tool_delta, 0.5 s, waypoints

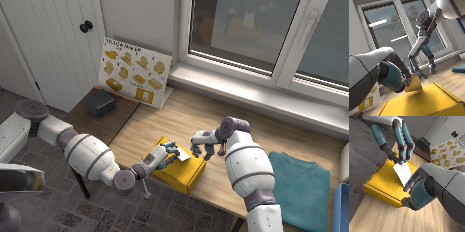R 150 1002 668, 6 100 -4, -83 7 55, 19, tips 21 38 154, 30 78 155, 5 78 155. L 30 978 648, 62 61 49, -34 78 -53, 0, tips 23 -50 151, 30 -68 153, 6 -72 153. Base. Camera 1895, 2 75 67, 100 -3 0

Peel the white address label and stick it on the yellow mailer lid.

R514528505500500500501t500499500i500500499m501501499 L498546509500501501506t499506502i500496501m500499501 B500500500
